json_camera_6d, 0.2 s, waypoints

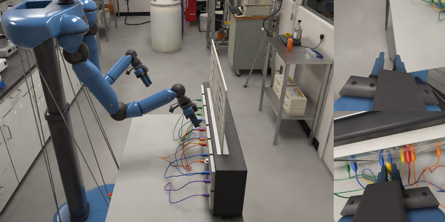R 162 70 1751, 46 78 42, -4 49 -87, 14. L -123 -183 2162, 49 82 27, -33 47 -82, 28. Base. Camera 1094, -3 -87 -49
{"right": {"position": [0.162, 0.070, 1.751], "rotation": [0.885, -0.388, -0.258, -0.039, 0.491, -0.871], "gripper": 0.014}, "left": {"position": [-0.123, -0.183, 2.162], "rotation": [0.802, -0.313, -0.508, -0.333, 0.471, -0.816], "gripper": 0.028}, "base": [0.000, 0.000, 0.000]}

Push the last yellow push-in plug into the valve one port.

{"right": {"position": [0.170, 0.070, 1.750], "rotation": [0.881, -0.394, -0.262, -0.038, 0.491, -0.870], "gripper": 0.000}, "left": {"position": [-0.123, -0.183, 2.162], "rotation": [0.802, -0.313, -0.508, -0.333, 0.471, -0.816], "gripper": 0.028}, "base": [0.000, 0.000, 0.000]}
